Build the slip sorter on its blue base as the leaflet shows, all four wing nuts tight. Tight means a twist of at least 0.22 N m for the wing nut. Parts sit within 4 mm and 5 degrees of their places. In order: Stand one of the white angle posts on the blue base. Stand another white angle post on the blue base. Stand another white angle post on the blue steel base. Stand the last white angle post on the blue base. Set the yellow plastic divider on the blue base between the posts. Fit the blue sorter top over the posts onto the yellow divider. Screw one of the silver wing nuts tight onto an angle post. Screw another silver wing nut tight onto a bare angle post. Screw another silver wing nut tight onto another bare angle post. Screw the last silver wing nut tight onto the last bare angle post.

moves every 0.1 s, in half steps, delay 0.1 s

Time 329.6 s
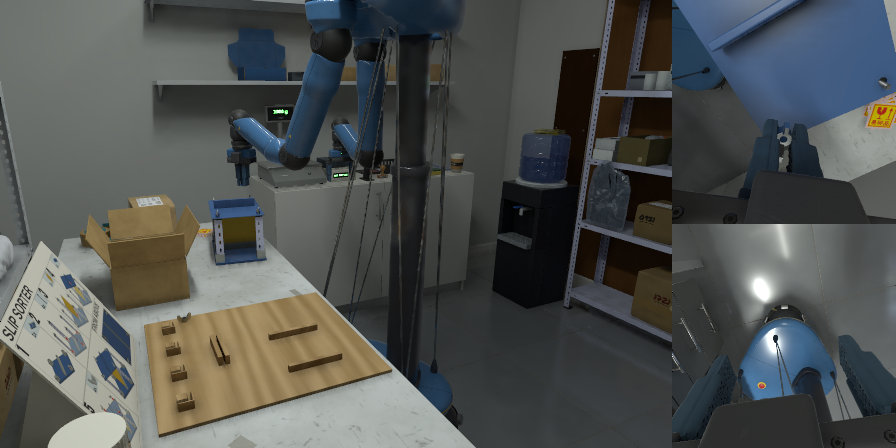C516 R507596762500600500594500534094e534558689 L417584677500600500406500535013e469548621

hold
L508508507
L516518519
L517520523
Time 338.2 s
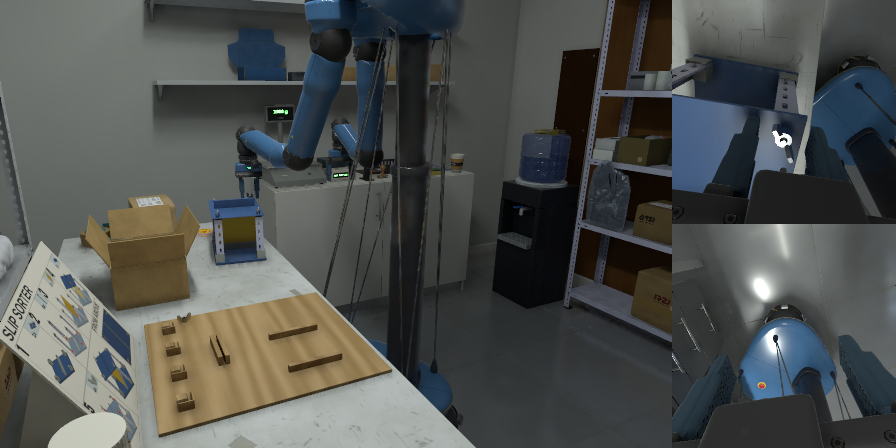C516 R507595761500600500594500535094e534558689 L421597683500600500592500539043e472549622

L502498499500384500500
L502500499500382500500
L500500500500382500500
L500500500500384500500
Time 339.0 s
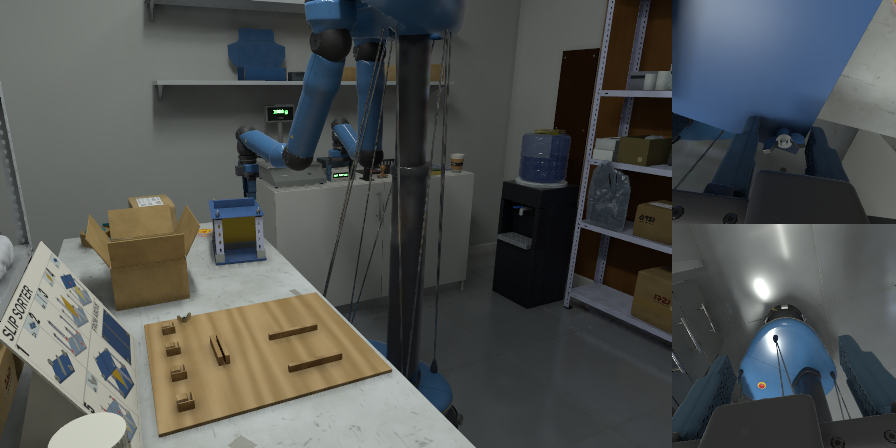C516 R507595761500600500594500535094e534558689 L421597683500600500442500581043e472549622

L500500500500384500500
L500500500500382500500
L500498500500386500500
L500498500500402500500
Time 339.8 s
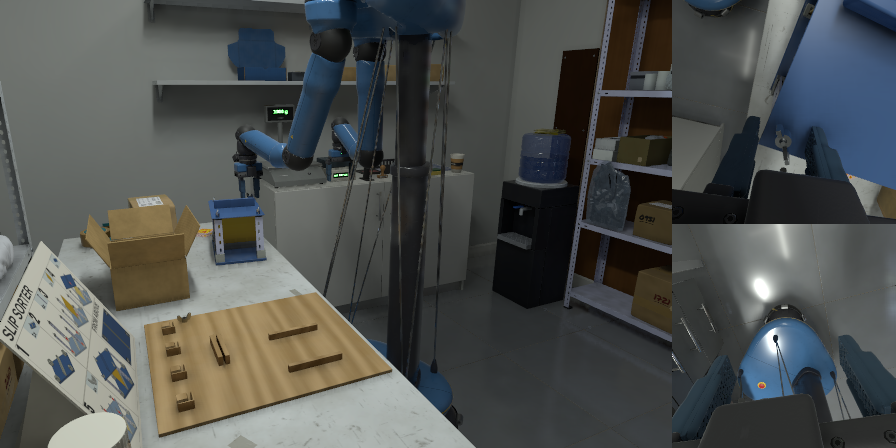C516 R507595761500600500594500535094e534558689 L421597683501600500413500451043e472549622

hold
L500500500500500500473
hold
hold
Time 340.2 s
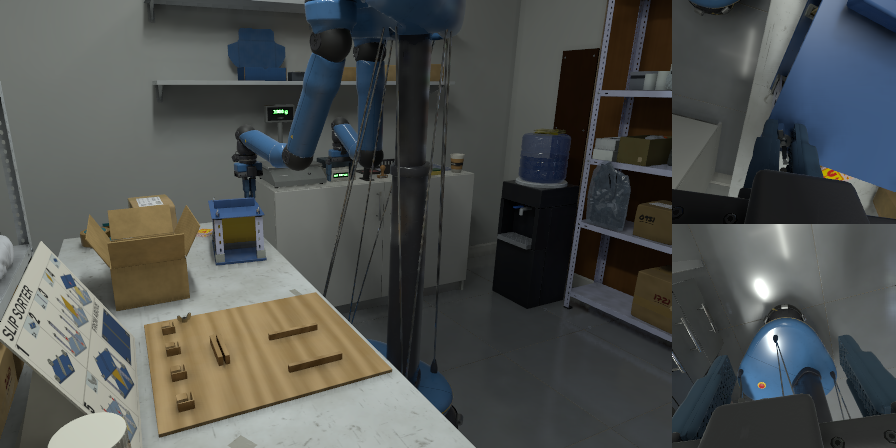C516 R507595761500600500594500535094e534558689 L421597683500600500413500450013e472548622

hold
L500500500501532502500
L500500500501566502500
L500500500500590500500
L500500500500608500500
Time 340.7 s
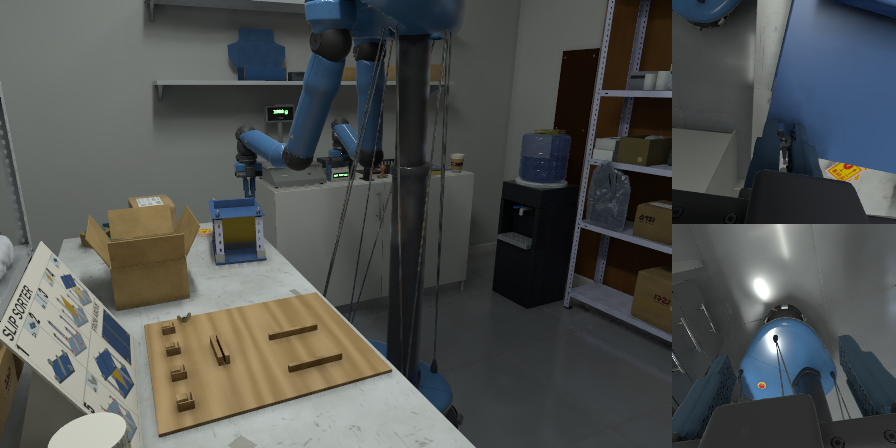C516 R507595761500600500594500535094e534558689 L421597683500600500404500473012e472549622

L502500499500616500500
L502500499500616500500
L502500499500616500500
L502500499500618500500
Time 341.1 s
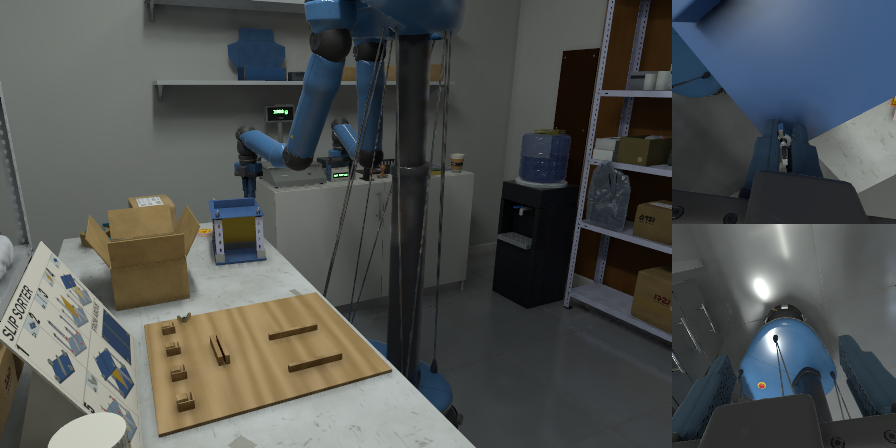C516 R507595761500600500594500535094e534558689 L421597683500600500416500554012e472549622

L502500499500618500500
L502500499500618500500
L501500497498618501500
L501500497498616501500
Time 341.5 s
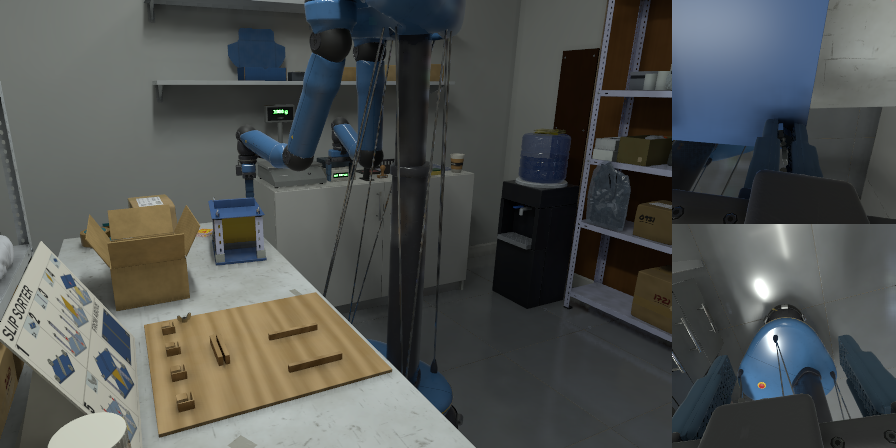C516 R507595761500600500594500535094e534558689 L421597683500600501490499600012e472549622

L501500497497616499500
L501500497497618499500
L501502497498618501500
L501502497498616501500
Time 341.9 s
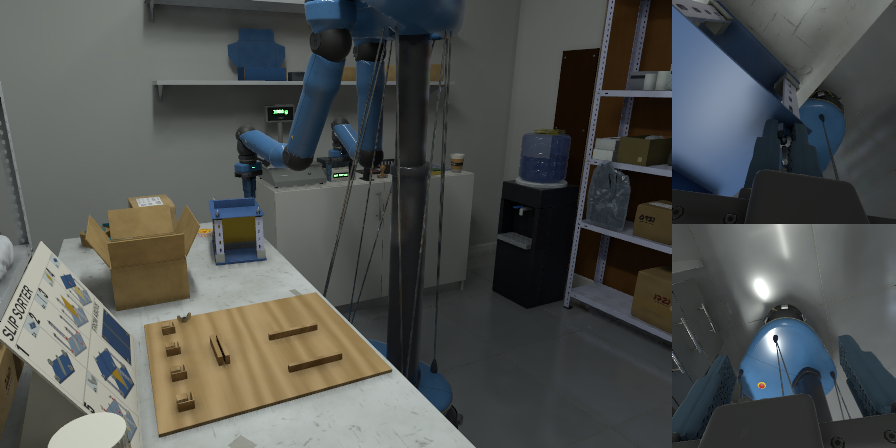C516 R507595761500600500594500534094e534558689 L421597683500600501571500570012e472549622

L501502497498616501500
L501502497498618501500
L499502498498618501500
L499502498498618501500
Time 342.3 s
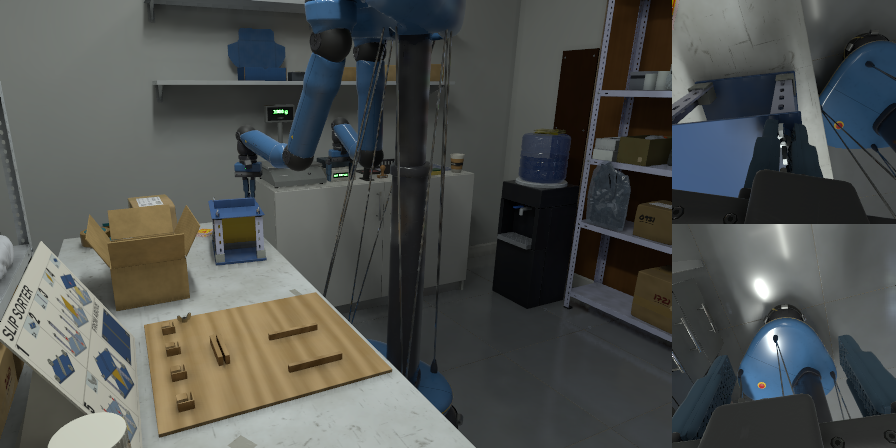C516 R507595761500600500594500534094e534558689 L421597683500600501599500488012e472549622

L501502497498616501500
L499502498498616501500
L499502498498618501500
L499502498498618501500
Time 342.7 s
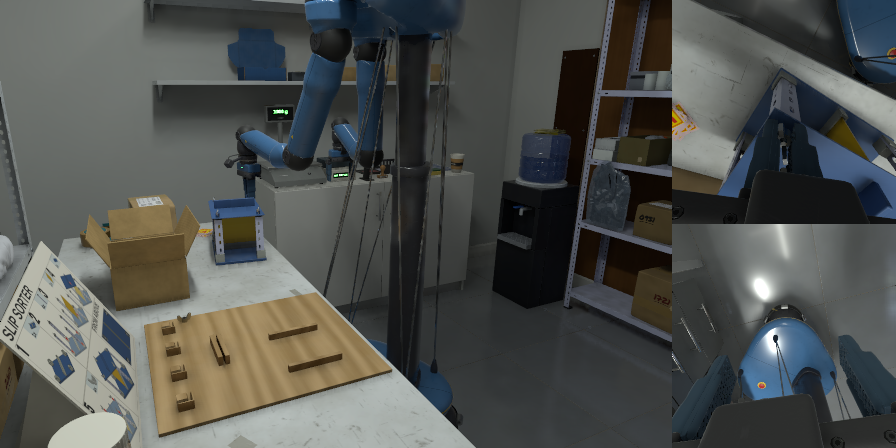C516 R507595761500600500594500535094e534558689 L421597683500600501553500415012e472549622

L499502498500616500500
L499502498500614500500
L499502498500598500500
L500502500500576500531
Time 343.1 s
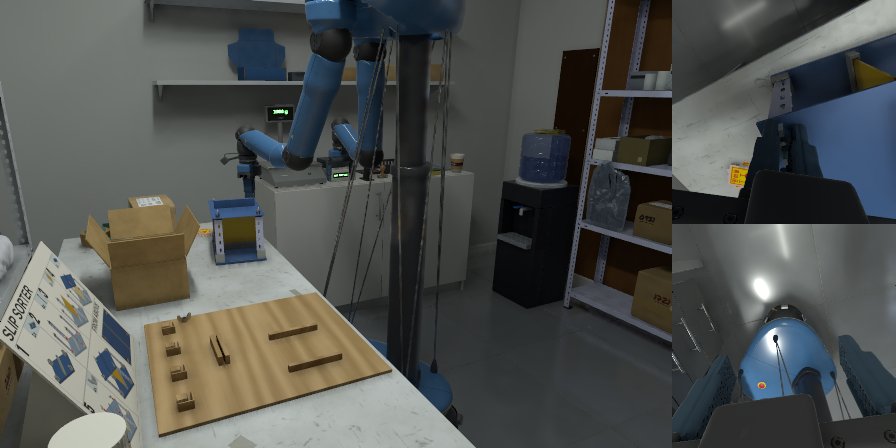C516 R507595761500600500594500535094e534558689 L421597683500600500468500405012e472549622

L500502500498544501500
hold
L499502498500502500500
L500500500
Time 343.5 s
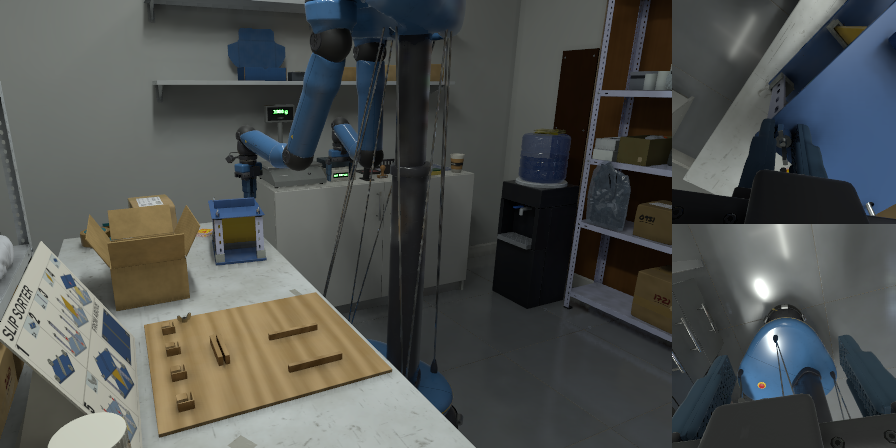C516 R507595761500600500594500535094e534558689 L421598683500600500436500423025e472549622

hold
hold
hold
hold
L500500500500468500500
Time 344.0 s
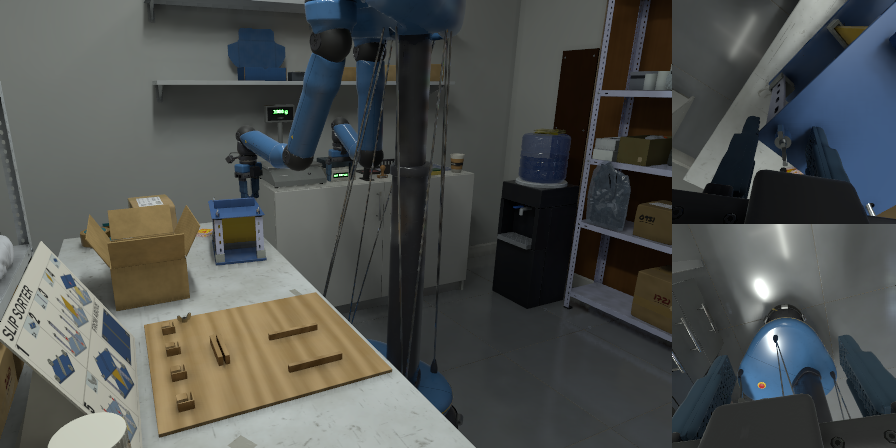C516 R507595761500600500594500535094e534558689 L421598683500600500436500423043e472549622

L500500500500434500500
L500498500500410500500
L500498500500394500500
L500498500500384500500
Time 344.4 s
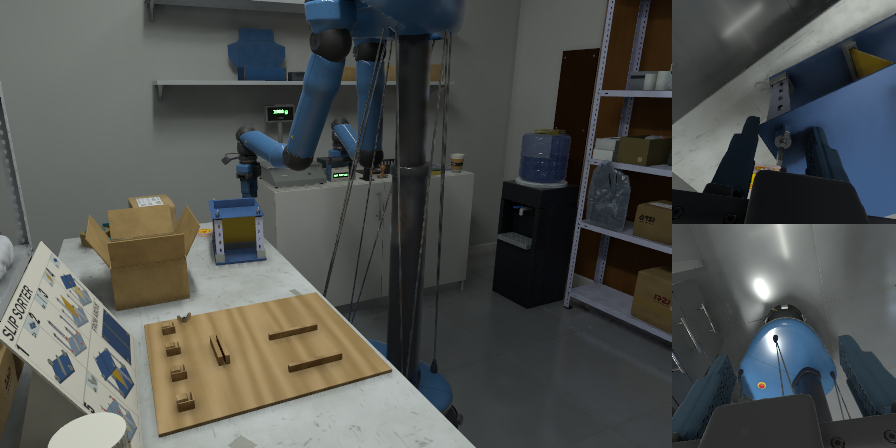C516 R507595761500600500594500535094e534558689 L421598683500600500474500403043e472549622

L500500500500382500500
L500500500500384500500
L502500499500384500500
L502498499500382500500
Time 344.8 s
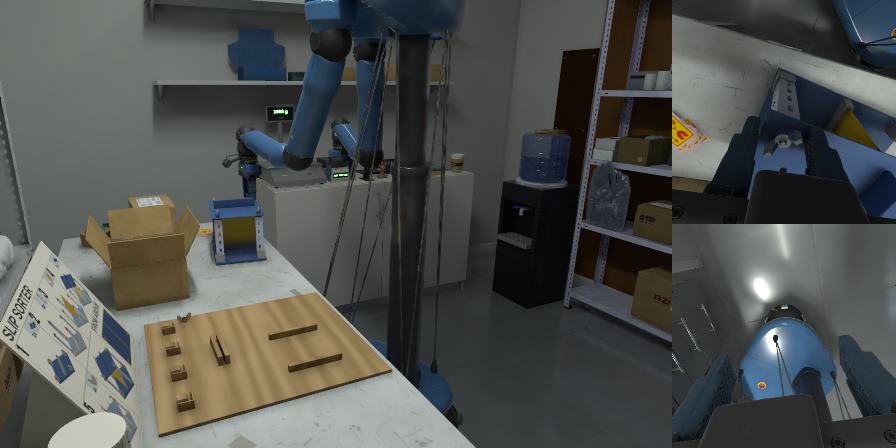C516 R507595761500600500594500535094e534558689 L421598683500600500558500419043e472549622

L500498500500382500500
L500498500500384500500
L500500500500384500500
L500500500502382499500
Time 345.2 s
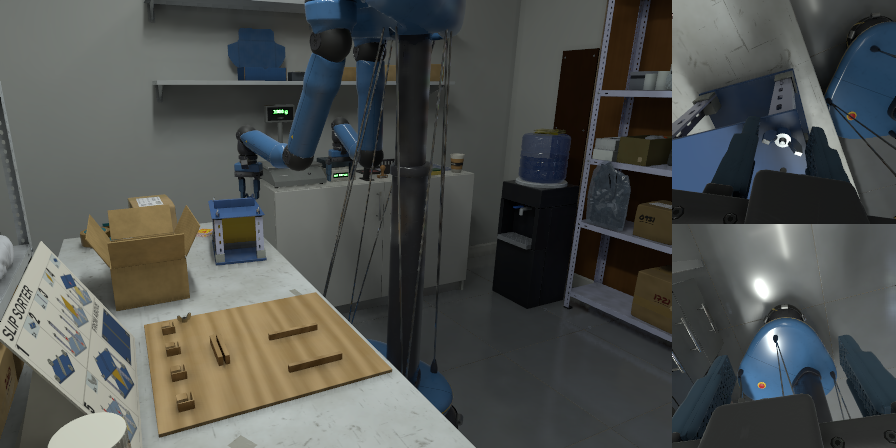C516 R507595761500600500594500535094e534558689 L421598683500600500600500495043e472549622

L500498500502382499500
L499498498499384498500
L500500500499384498500
L500500500500382500500
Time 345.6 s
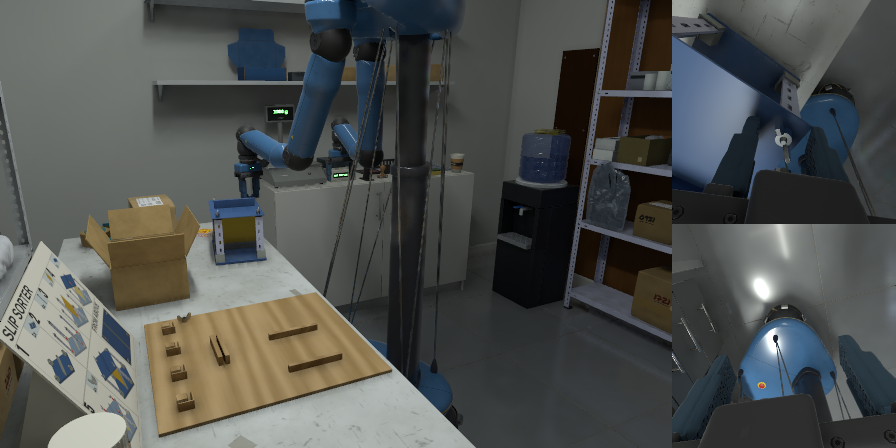C516 R507595761500600500594500535094e534558689 L421597683500600500567500575043e472549622

L500500500500384500500
L502498499500384500500
L502498499500382500500
L500500500500382500500
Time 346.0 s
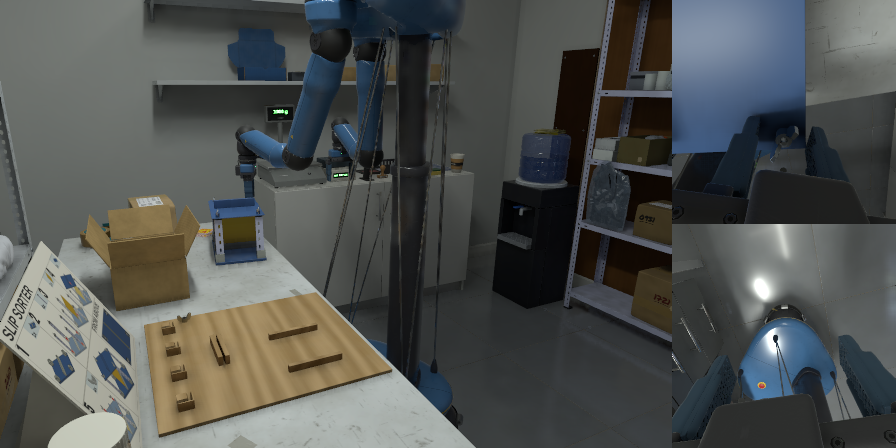C516 R507595761500600500594500535094e534558689 L421597683500600500483500599043e472549622

L500500500500384500500
L500498500500384500500
L500498500500382500500
L500498500500382500500
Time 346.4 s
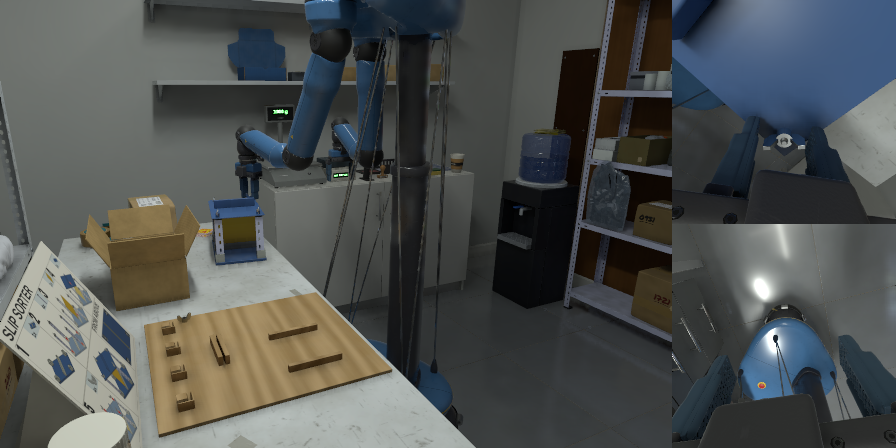C516 R507595761500600500594500535094e534558689 L421597683500600500413500548043e472549622

L500500500500386500500
L500500500500404500500
L500500500500426500460
L500498500500456500460
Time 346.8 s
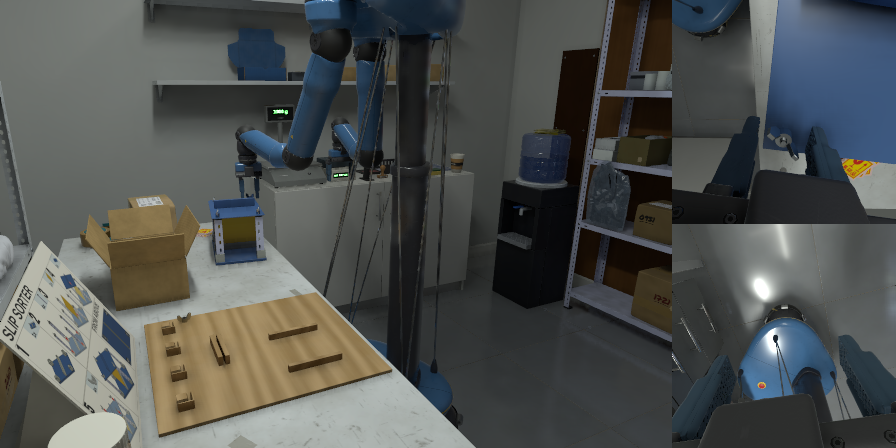C516 R507595761500600500594500535094e534558689 L421597683500600500405500468043e472549622

L500498500500484500460
hold
L500500500500502500469
hold
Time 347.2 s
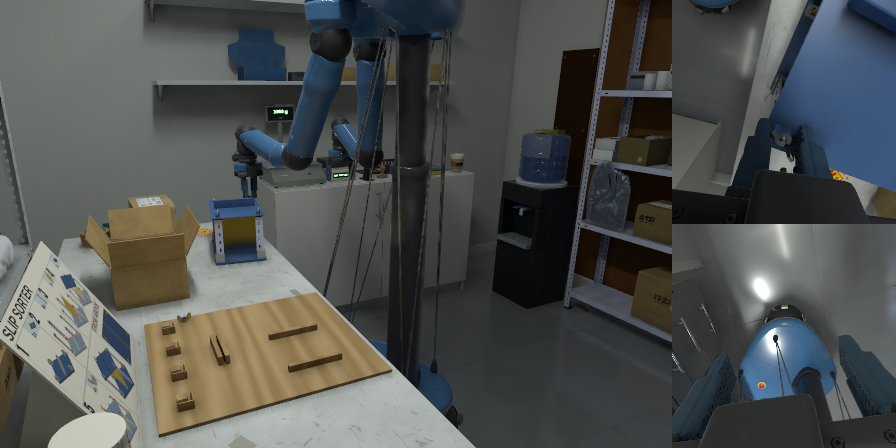C516 R507595761500600500594500535094e534558689 L421597683500600500414500450017e472548622

hold
hold
hold
L500500500501530502500
L502500499501564502500
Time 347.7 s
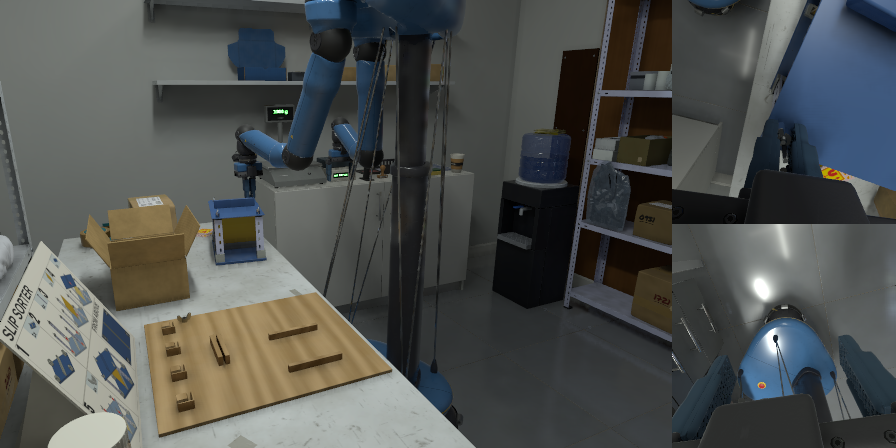C516 R507595761500600500594500535094e534558689 L421597683500600500412500453012e472548623

L500500500500590500500
L500500500500608500500
L499502498500616500500
L501502497500618500500
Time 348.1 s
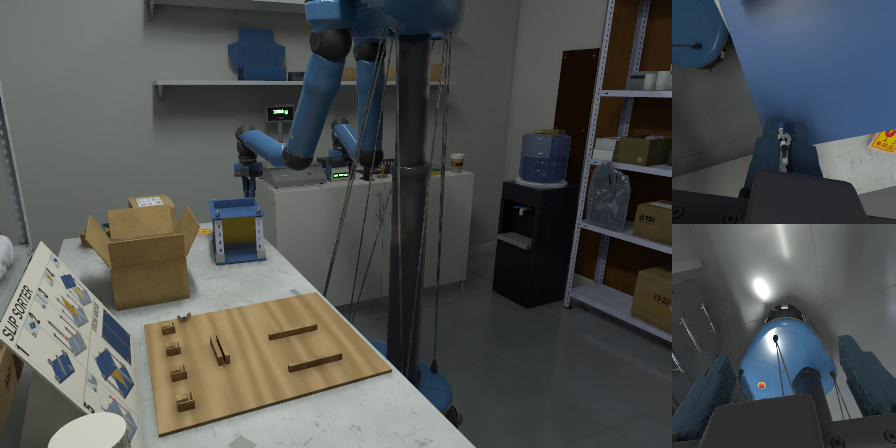C516 R507595761500600500594500535094e534558689 L421597683500600500403500523012e472548623

L502502499500618500500
L502502499500618500500
L502502499500616500500
L502502499500616500500
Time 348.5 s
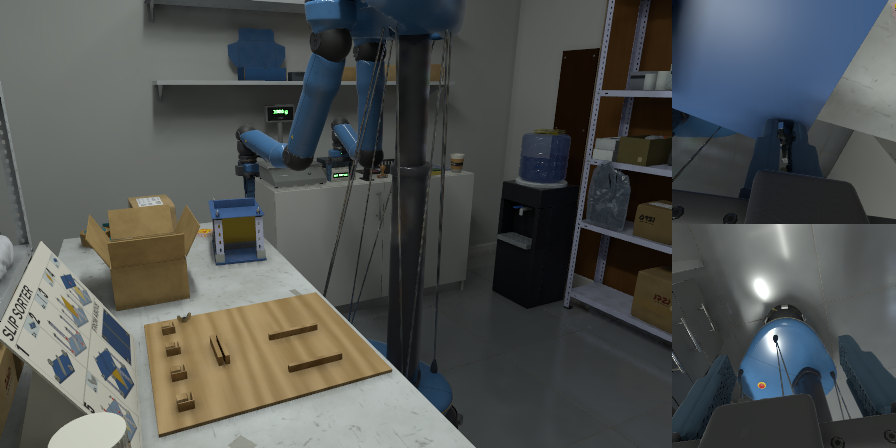C516 R507595761500600500594500535094e534558689 L421597683500600501458499591012e472549622

L502502499500618500500
L501502497498618501500
L501502497498616501500
L501502497498616501500
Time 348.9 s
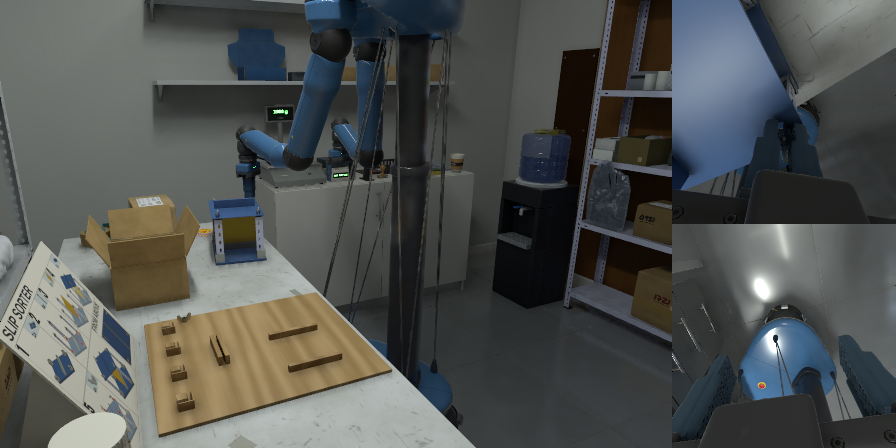C516 R507595761500600500594500534094e534558689 L421597683500600501544500590012e472549622

L501502497497618499500
L501502497497618499500
L501502497498618501500
L501502497498616501500
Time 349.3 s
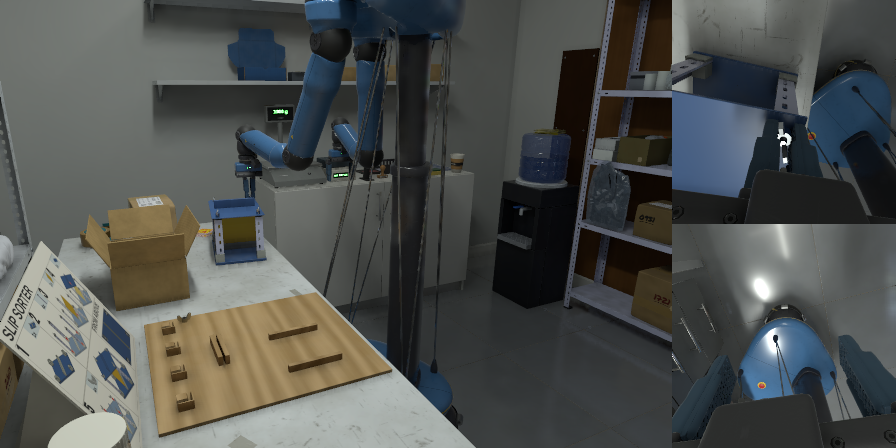C516 R507595761500600500594500534094e534558689 L421597683500600501598500521012e472549622

L499502498498616501500
L499504498498618501500
L499504498498618501500
L501504497498618501500
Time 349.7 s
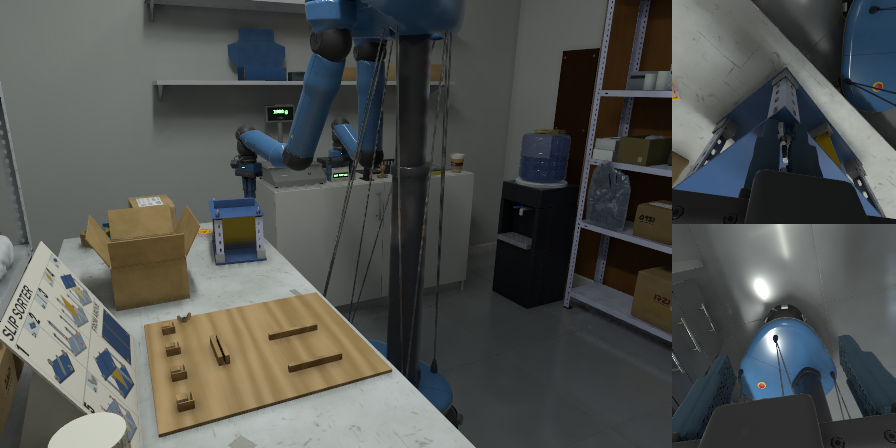C516 R507595761500600500594500535094e534558689 L421597683500600501578500437012e472549622

L499504498500616500500
L499504498500616500500
L501504497498618501500
L502504499498614501500
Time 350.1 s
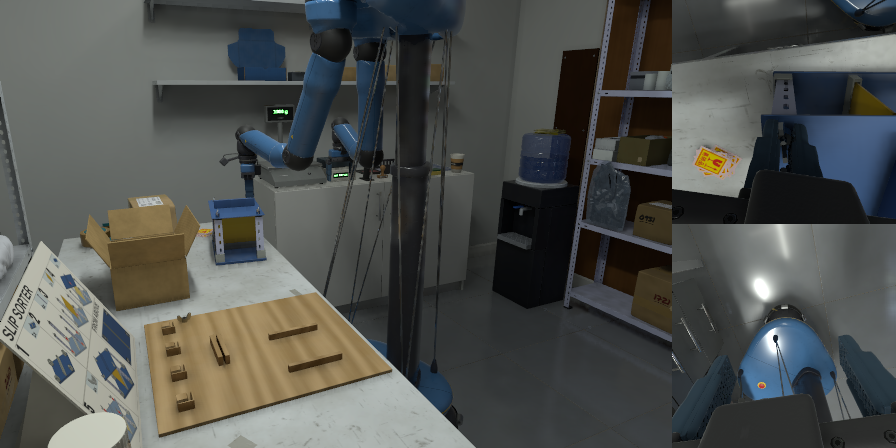C516 R507595761500600500594500535094e534558689 L421597683500600501500501400012e472549622

L499504498500598500500
L499504498500576500531
L499504498500544500500
hold
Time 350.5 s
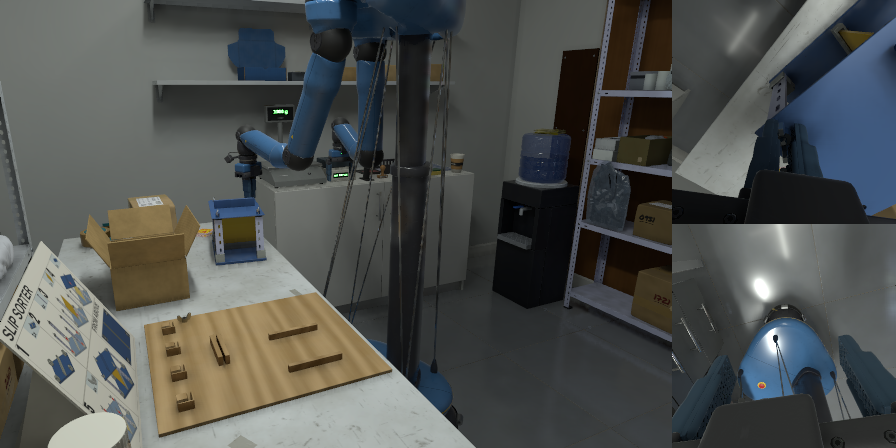C516 R507595761500600500594500535094e534558689 L421597683500600501438500421012e472549622

hold
hold
L500500500500500500500
hold
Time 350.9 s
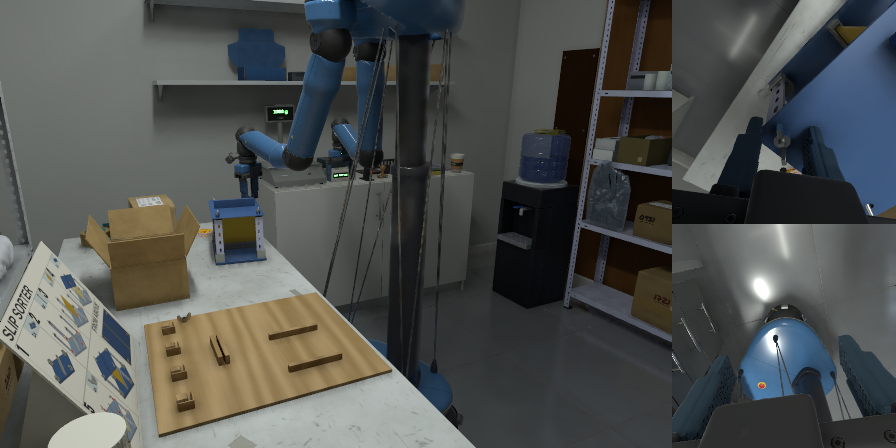C516 R507595761500600500594500535094e534558689 L421598683500600500436500423043e472549622

hold
hold
L500500500500468500500
L500500500500434500500
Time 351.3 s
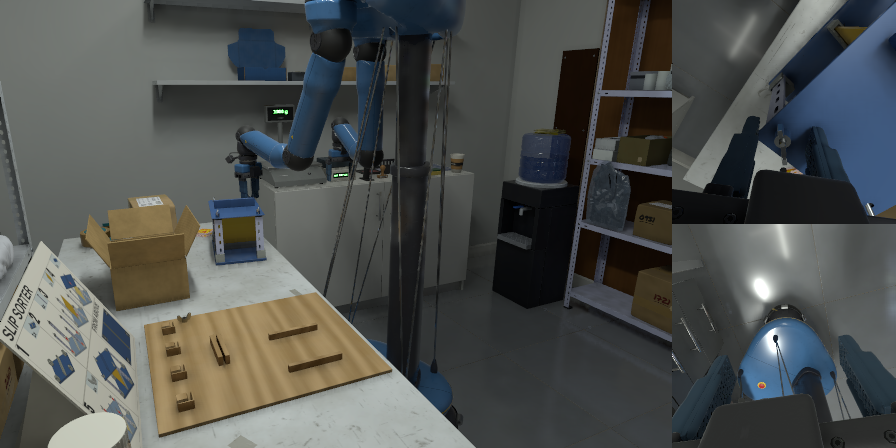C516 R507595761500600500594500535094e534558689 L421598683500600500438500421043e472549622

L500500500500410500500
L500498500500392500500
L500498500500384500500
L500498500500384500500
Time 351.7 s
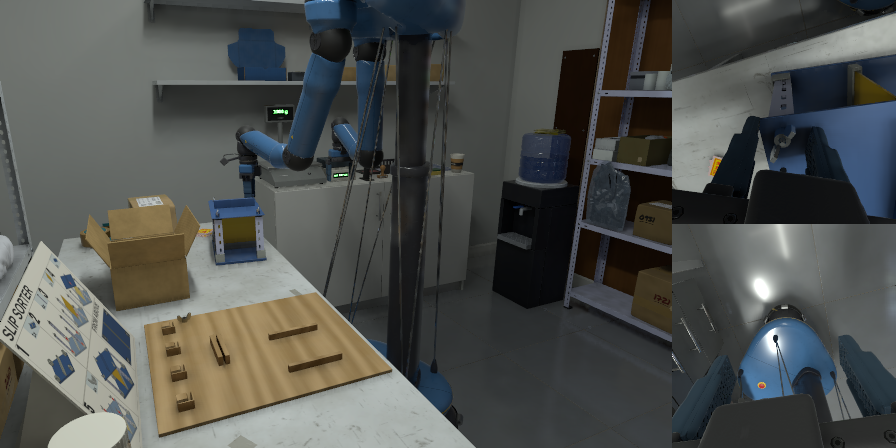C516 R507595761500600500594500535094e534558689 L421598683500600500507500400043e472549622

L500500500500382500500
L500500500499382498500
L500498500499384498500
L500498500500384500500
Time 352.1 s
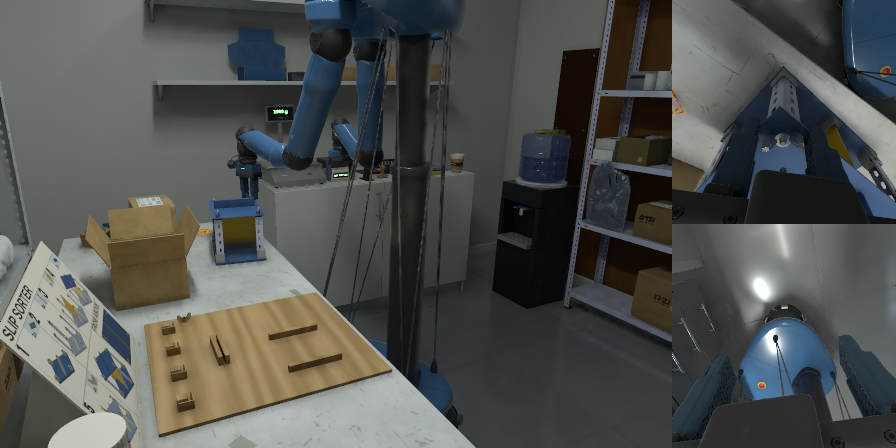C516 R507595761500600500594500535094e534558689 L421598683500600500582500443043e472549622

L502500499500382500500
L502500499500386500500
L500498500500402500500
L500498500500424500460
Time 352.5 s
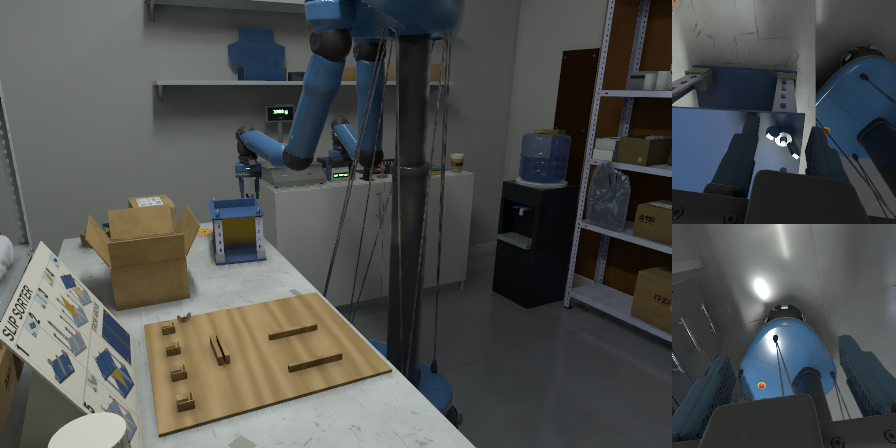C516 R507595761500600500594500535094e534558689 L421598683500600500597500525043e472549622

L500500500500456500460
L500500500500486500460
L500500500500498500464
hold
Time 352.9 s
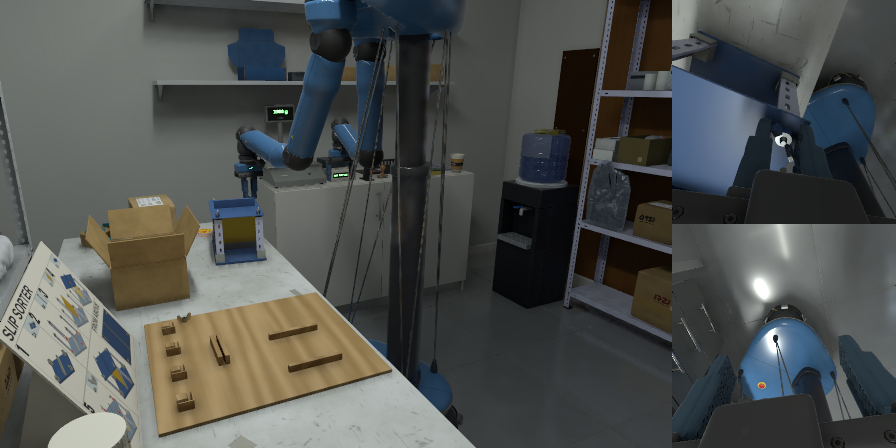C516 R507595761500600500594500535094e534558689 L421598683500600500586500551017e472549622

hold
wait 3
L500500500500530500500
L500500500500562500500
L500500500500590500500
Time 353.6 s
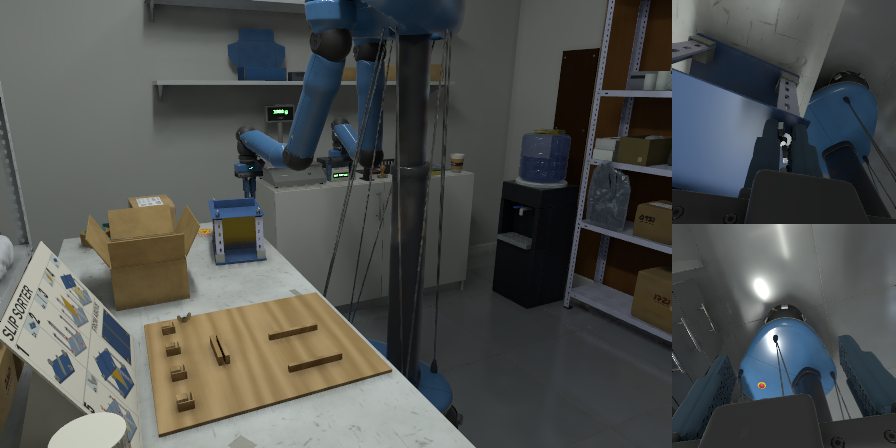C516 R507595761500600500594500535094e534558689 L421598683500600500590500543012e472549622

L500500500500604500500
L500502500500596500500
L500502500500576500500
L499502498500544500500
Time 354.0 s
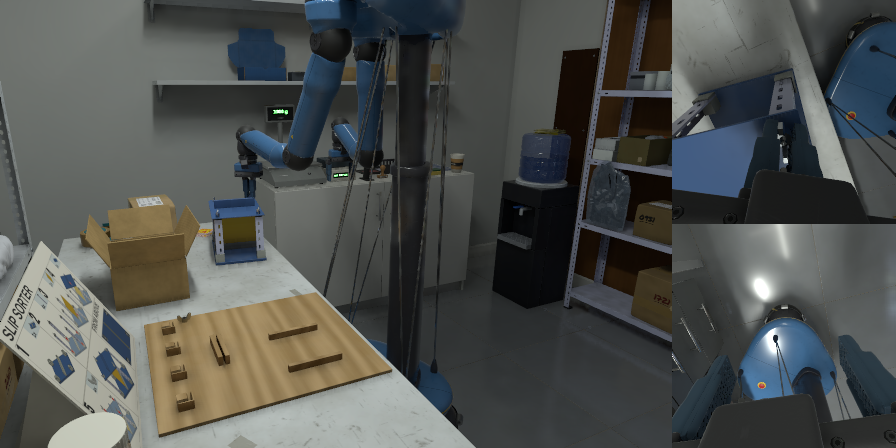C516 R507595761500600500594500535094e534558689 L421598683500600500597500476012e472549622

hold
hold
L499502498500470500516
L500502500500442500531
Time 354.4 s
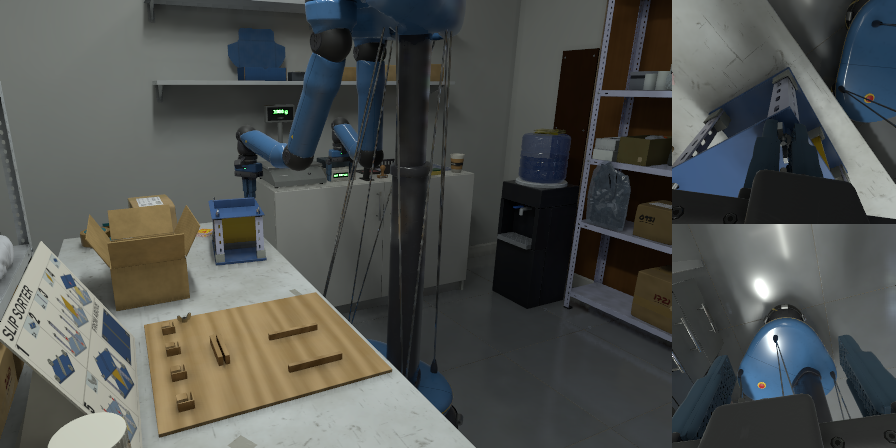C516 R507595761500600500594500534094e534558689 L421598683500600500591500459013e472549622

L500502500500456500500
hold
hold
hold
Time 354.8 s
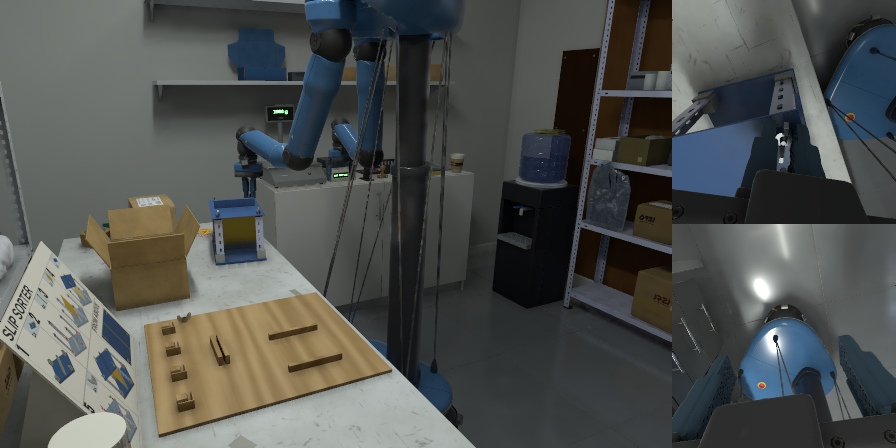C516 R507595761500600500594500535094e534558689 L421598683500600500599500486023e472549622

hold
L502494499
L502474499
L500452500502500499490
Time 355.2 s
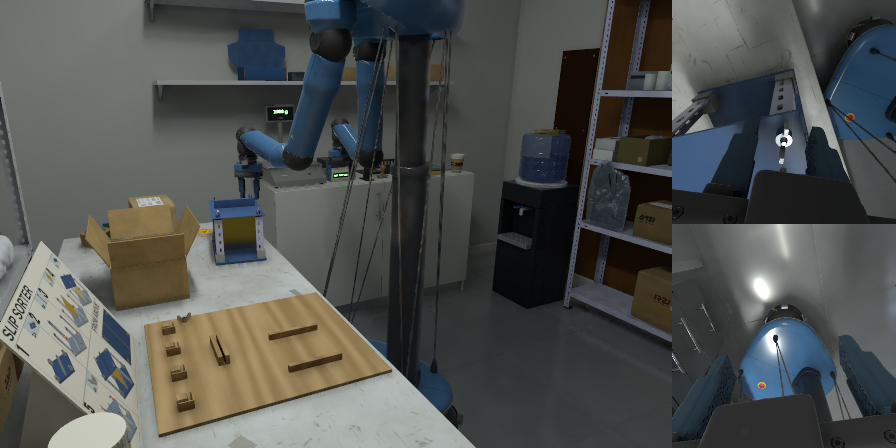C516 R507595761500600500594500535094e534558689 L421598683500600500599500486044e472549622

L497442499503498501500
L498446492504496505500
L495460471507488506500
L493476448507478506500
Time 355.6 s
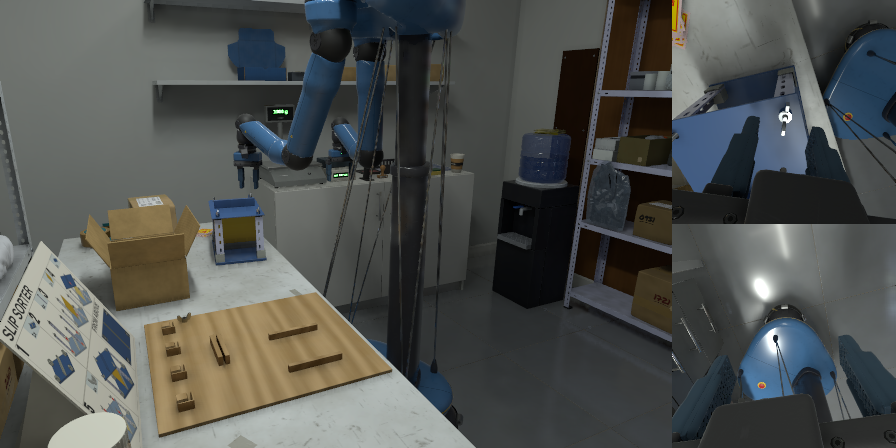C516 R507595761500600500594500534094e534558689 L421586683498600502599502488038e472549622

L493486424507470506500
L489488406510464507500
L487492398509460505500
L489494397507458506500
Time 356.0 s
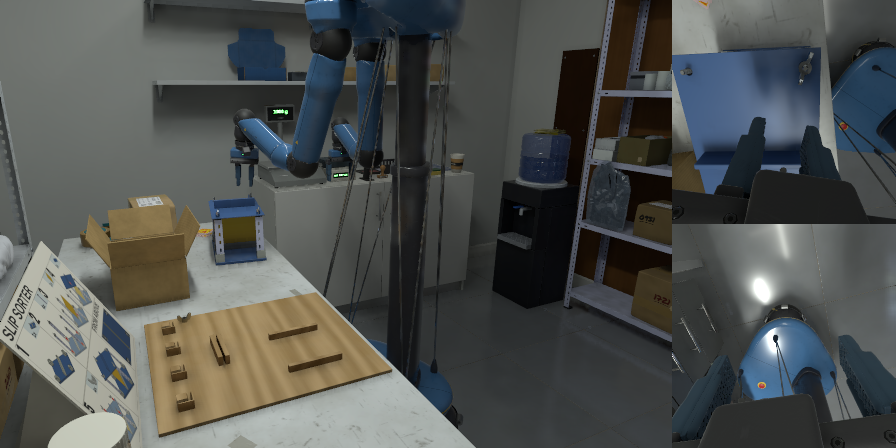C516 R507595761500600500594500535094e534558689 L419582667492599508599507510034e477554611

L489494397504458505500
L488494395504458503500
L487496393504458503500
L487496393504458503500
